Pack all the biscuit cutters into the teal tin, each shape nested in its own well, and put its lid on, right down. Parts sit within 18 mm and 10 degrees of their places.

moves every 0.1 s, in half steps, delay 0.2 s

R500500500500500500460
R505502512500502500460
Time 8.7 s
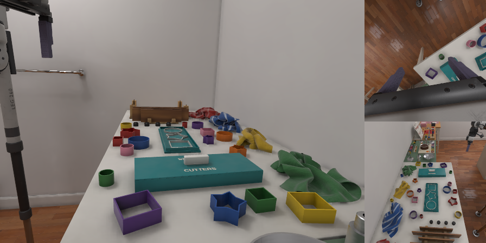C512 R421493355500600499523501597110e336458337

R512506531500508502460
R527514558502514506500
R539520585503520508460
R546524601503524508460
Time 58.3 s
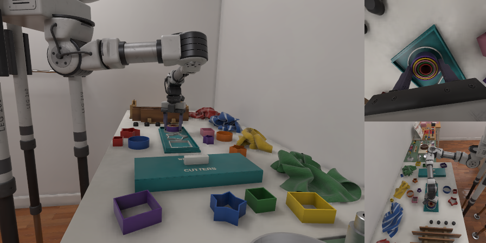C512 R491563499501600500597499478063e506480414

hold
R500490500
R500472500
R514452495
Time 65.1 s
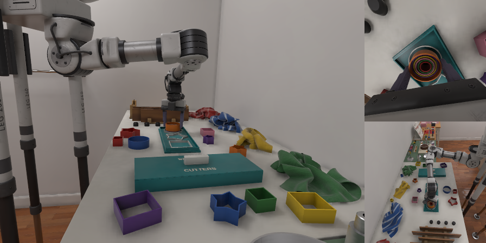C512 R491561499501600500598499479072e506478413

hold
hold
R500502500500500500509
hold
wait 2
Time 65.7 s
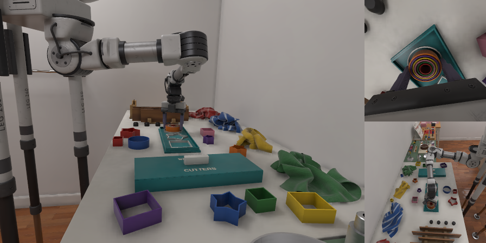C512 R491563499501600500598499479072e506479414

hold
hold
R500488500
R500468500
R518448503504504500500
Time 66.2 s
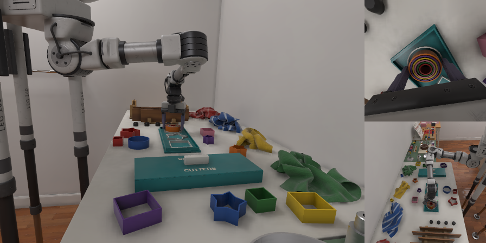C512 R491563499501600500598499479081e506479414

R551436506508514497500
R585444509512524497500
R605466512514530495500
R617488513515534493500
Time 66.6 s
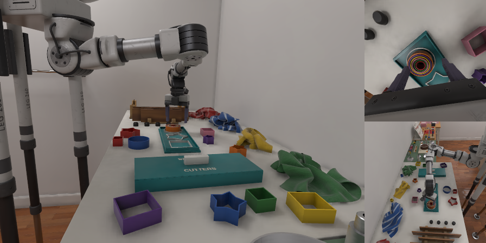C512 R498552500502600503596499473081e506475411

R622496515517534493500
R621498513517534491500
R621498513515536489500
R621500513515536489500
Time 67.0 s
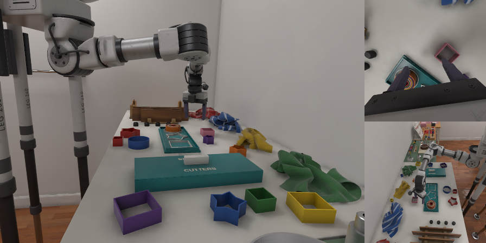C512 R521549502508599513587499451081e505475407

R622500515515536489500
R623500512515534487500
R623500512513534485500
R623500510511536483500
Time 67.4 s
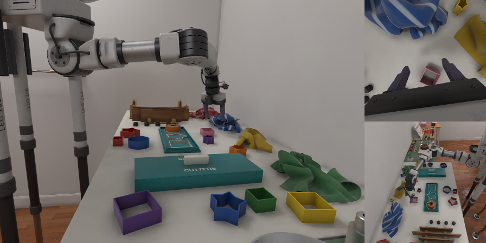C512 R546549504519596520573500431081e506479408

R623498510511536483500
R623504510511534483500
R623514510509534483500
R603526508507532483500
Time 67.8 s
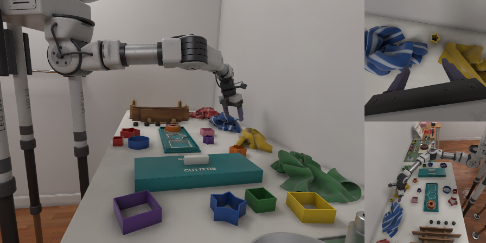C512 R571549506534592521554499416081e506482415

R569536507505526486500
R536532503503516490500
R514518503
hold
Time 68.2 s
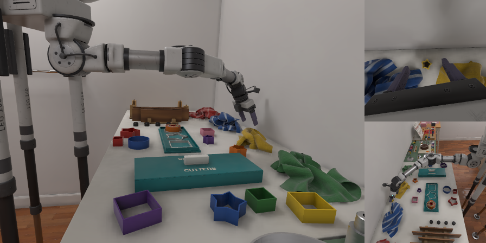C512 R589554507546587517536499407081e506488427

R498500502
hold
hold
hold
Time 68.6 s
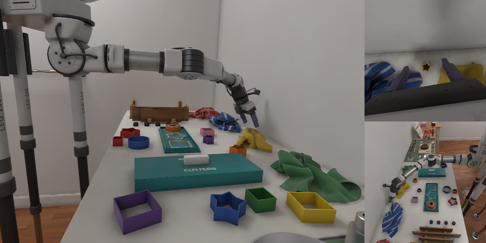C512 R590555508548586516534498406081e506489429

R500502500500504500462
R498504498500508500500
R498508498
R500512500
R502520500
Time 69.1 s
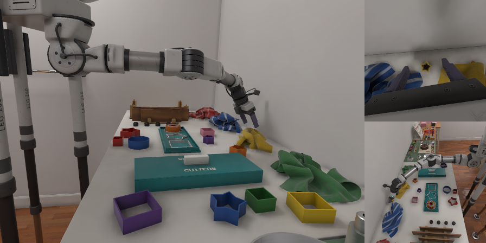C512 R590556507548586515531499405081e506489429

R500526500
R500530500
R500528500
R500522500
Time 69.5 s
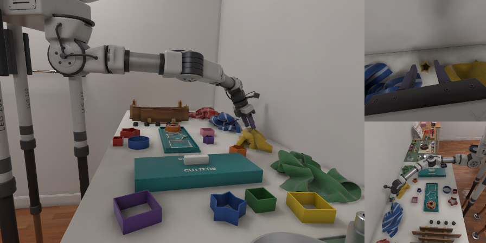C512 R590560507548586515531498405043e506491430

R500512498
R500506500
R500502500
hold
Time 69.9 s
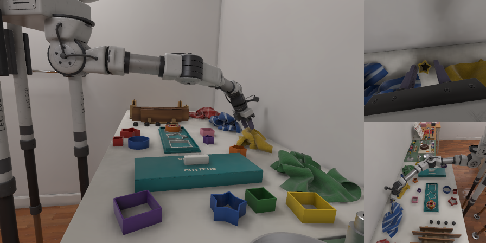C512 R590564507548586515531498405043e505493431

hold
R500500500500500500485
hold
hold
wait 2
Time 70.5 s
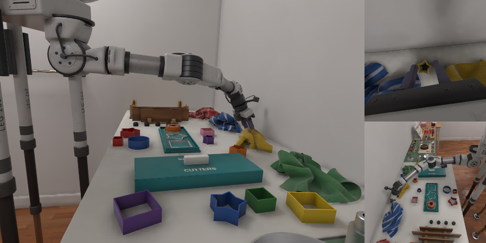C512 R590564507548586515531498405040e505494431

hold
R500490500500500500496
R498470500
R490444497500494500500
R475420492500482500500
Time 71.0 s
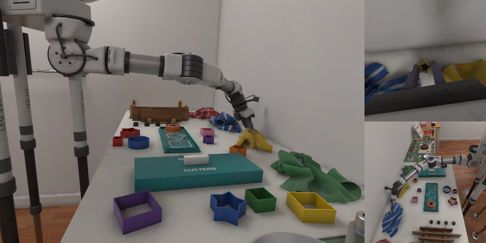C512 R590563507548586515531498405030e505493431

R453420484500470500500
R430434475500464500500
R413462469500460502500
R405480467500460502500
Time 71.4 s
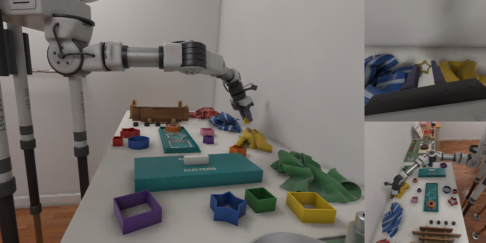C512 R583548505546586521544498410030e506485421

R401494466500460502500
R397498466500460500500
R397500464500458502500
R397502464500458502500
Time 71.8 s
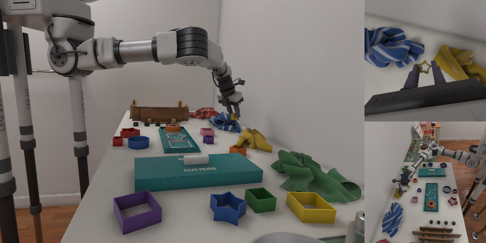C512 R564545498539586532567498425030e505479401

R399502462500460502500
R399502464500460500500
R399502464500460500500
R397502464500460502500
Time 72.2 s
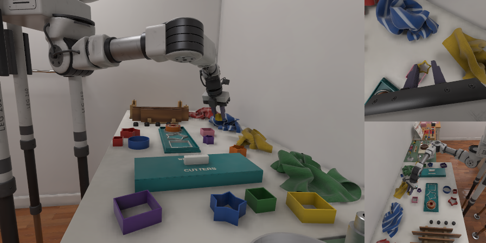C512 R543545491528586542585498447030e500478384

R397502462500460502500
R397502462500458502500
R399504462500458502500
R399510462500460502500
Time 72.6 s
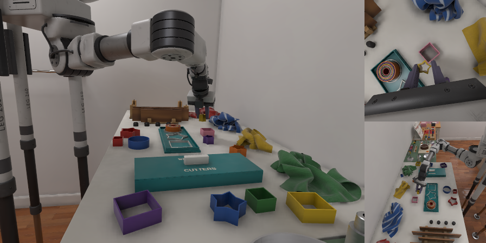C512 R525545484517587547595498468030e494478371

R405524463500460500500
R413544467500460500500
R434558475500464502500
R461558485500472502500
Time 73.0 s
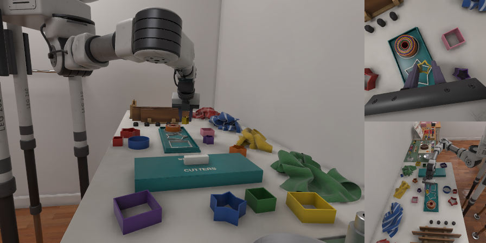C512 R503548476502587550600498500030e487481360

R483542493500480500500
R496520498
hold
hold
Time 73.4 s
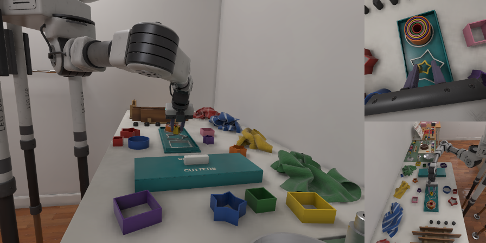C512 R496558473492587550598499518030e485488357

hold
R500500500
R500502500
R500512500
R502520500498500500500
R502522500
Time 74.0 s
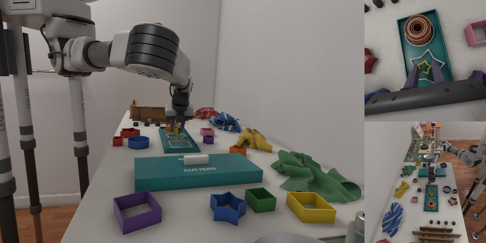C512 R496558473492587549598499518030e485488357

R502518500
R500512500
hold
hold
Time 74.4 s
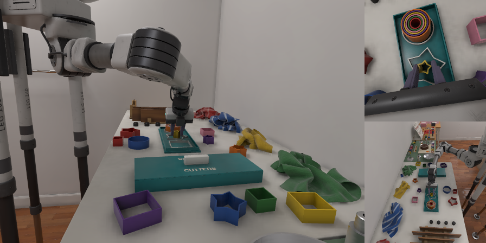C512 R496562473492587549598499518030e486490358

R500500500
hold
hold
hold
R500500500500500500527
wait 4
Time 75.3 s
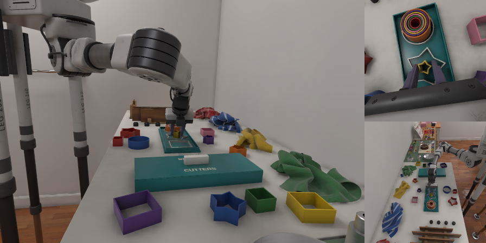C512 R496562473492587549598499518033e486490358

hold
R500494500
R500476500
R510460497498502500500
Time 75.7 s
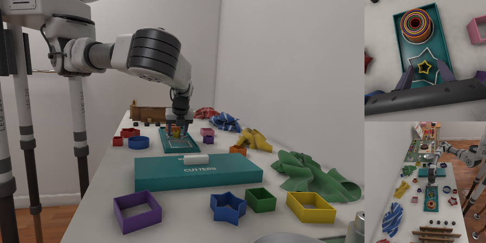C512 R496562473492587549598499518057e486490358

R535452491490504499500
R561458485480508498500
R575474482472510496500
R577490480466512497500
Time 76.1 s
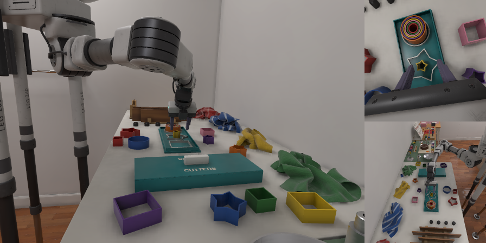C512 R500555472493589545599499516057e486485358

R579500478464512497500
R580504476464512497500
R580508476464512497500
R571512478466512497500
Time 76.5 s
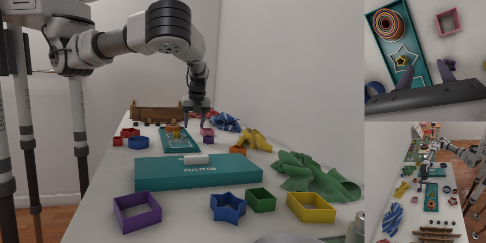C512 R516553468498597523600500508057e492475368

R553518484472510498500
R531520490482506499500
R514512495
R504504498496502498500
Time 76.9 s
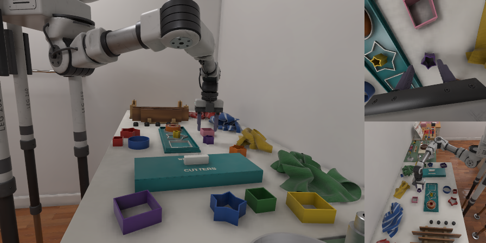C512 R529555464500600502600500500057e498470381

hold
R500500500500500500500
hold
hold
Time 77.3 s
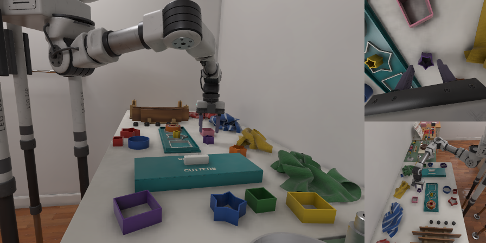C512 R530556463501600499600499499057e499470384

R498510500
R498520500
R500532500
R500536500
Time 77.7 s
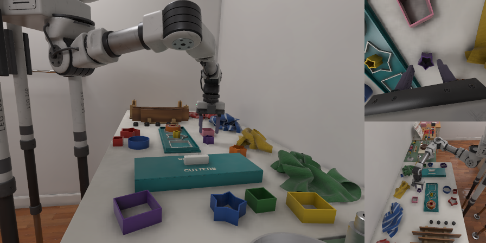C512 R530557463501600500600499499057e499470383

R500532500
R500522500
hold
R500504500
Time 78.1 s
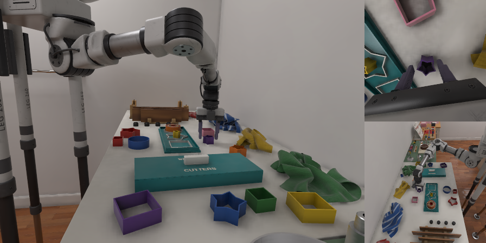C512 R530564463500600500600500499057e500474384

hold
hold
R500500500500500500482
hold
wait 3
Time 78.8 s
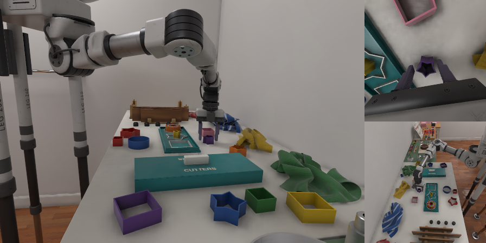C512 R530565463501600500600499499052e500475384

hold
R500490500
R498468500500500500496
R484444505500506500500
R457426511500518500500
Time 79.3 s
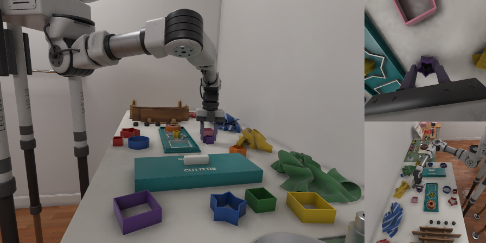C512 R530564463500600500600500499042e500474384

R427432520500528500500
R404454526500534500500
R392482529500538502500
R386500529500538502500
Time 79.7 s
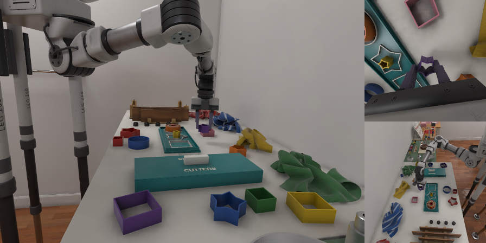C512 R525553465501600500600499491042e497466383

R400514526500534502500
R427524520500528500500
R459524511500518502500
R482514505500508502500
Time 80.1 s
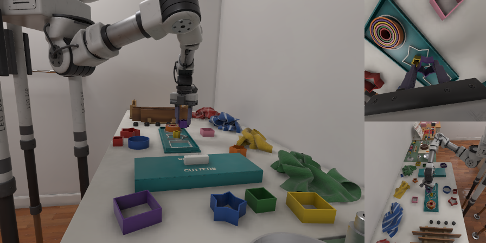C512 R501550471501600500593499464042e497460386

hold
hold
R500498500
R500500500
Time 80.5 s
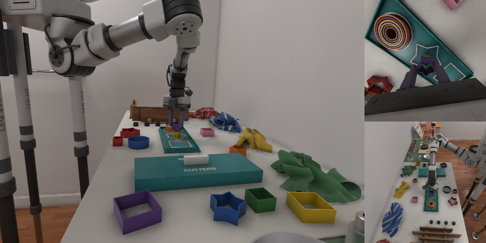C512 R495553472500600500590500457042e498461389

R500502498
R500508498
R500518500500502498500
R500528500
R500534500
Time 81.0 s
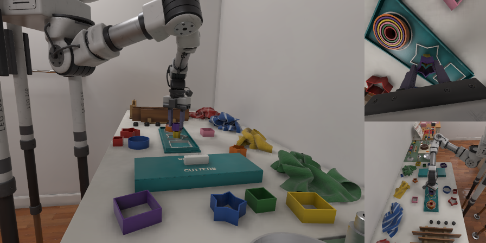C512 R495554472500600500590500457042e498461389

R500536500
R500530500
R500520500
hold
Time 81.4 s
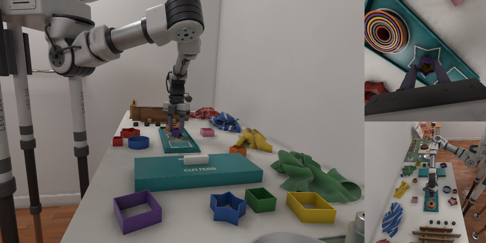C512 R495561472501600500590499456042e500464390

R500502500
hold
hold
R500500500500500500510
R500500500500500500509
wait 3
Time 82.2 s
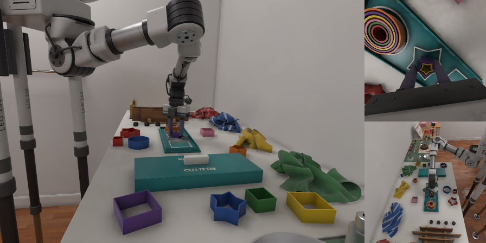C512 R495563472501600500590499456042e500466391

hold
R500490500
R500470500
R515448493502500500500
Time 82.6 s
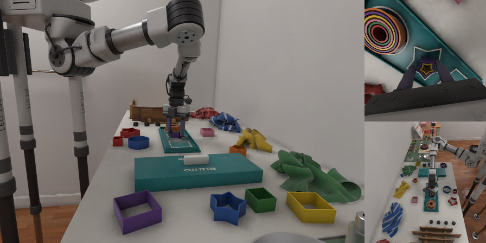C512 R495563472501600500590499456051e500466391

R544438478506504498500
R575446462508508495500e474510424
R594466450512510495500e474534420
R602488448512510495500
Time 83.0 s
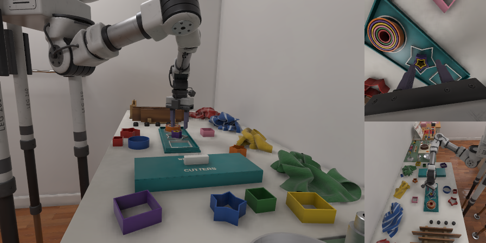C512 R501552470502600502589499455051e497461386

R606496448513510493500
R606498450511510491500
R606500448511512491500
R606502448511512491500
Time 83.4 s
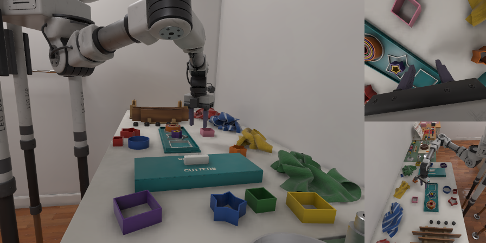C512 R521549459507599511586500448051e492467372

R606500446513512491500
R606498446513512489500
R606498448511512489500
R606498448511510491500
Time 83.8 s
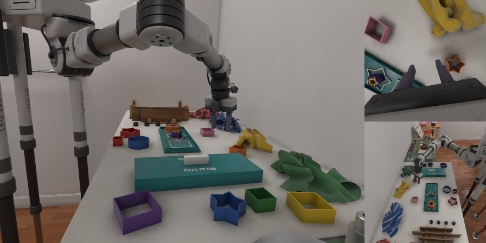C512 R543549448513597518581500442051e488471364

R606500448511510491500
R606500448511512489500
R606498448509512489500
R606498448509512489500
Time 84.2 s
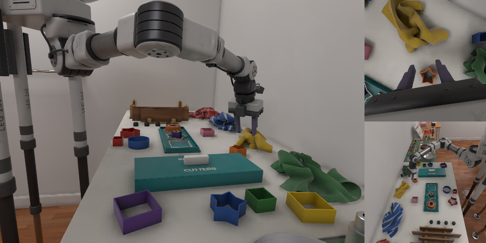C512 R564549437521595524577499436051e488478362

R606500448511512489500
R606506448511512489500
R606514448509512487500
R589524457507510489500
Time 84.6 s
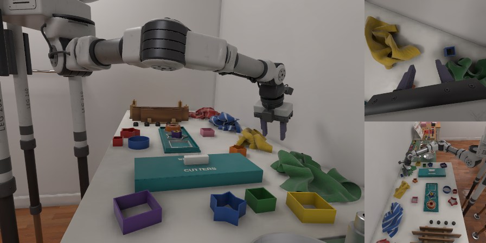C512 R586549426530591529571499429051e490484364

R560536471507508491500
R531534488506506494500
R512520495
hold
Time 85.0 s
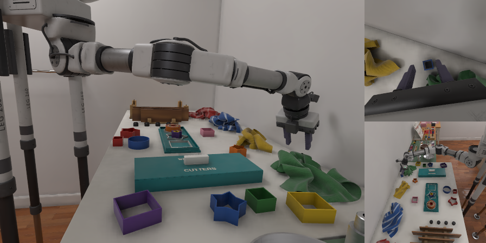C512 R601555418537587532566499425051e495492371

hold
hold
hold
R502508502498498500489
R502520504498496500500
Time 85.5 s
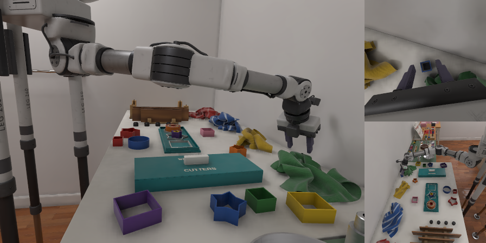C512 R602556418538587532566499425051e495494371

R500532504
R500538502
R500530500
R500520500
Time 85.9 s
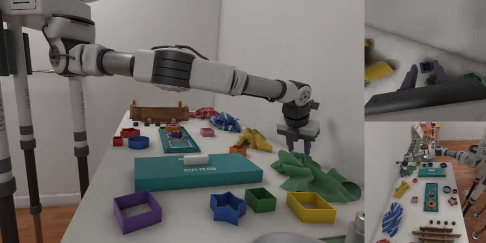C512 R602560419537587532567498426040e495496373

R500510498
hold
hold
R500500500
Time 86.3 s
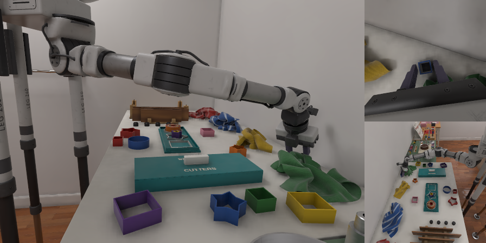C512 R602564419537587532567498426040e495499373

hold
R500500500500500500485
hold
hold
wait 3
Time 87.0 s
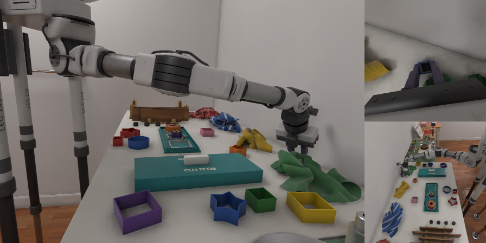C512 R602564419537587532567498426028e495499373

R500490500500500500496
R500470500
R490444503500496500500
R473422508500486500500
R447418516500478500500
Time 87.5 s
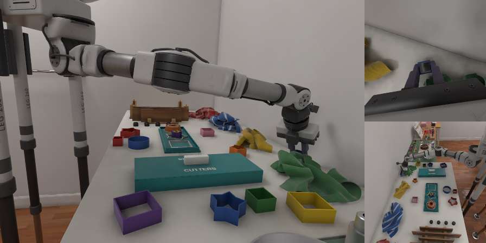C512 R602562419538587532567498426027e495497373

R421436522502474500500
R402460528502472500500
R394482528500472502500
R390494533500470502500
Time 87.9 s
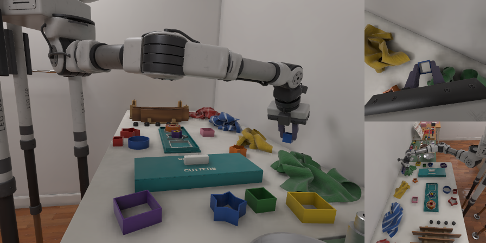C512 R590546422533587537577498436027e490490364

R390500533500470502500
R390502531500470502500
R390502531500472502500
R388502531500472502500
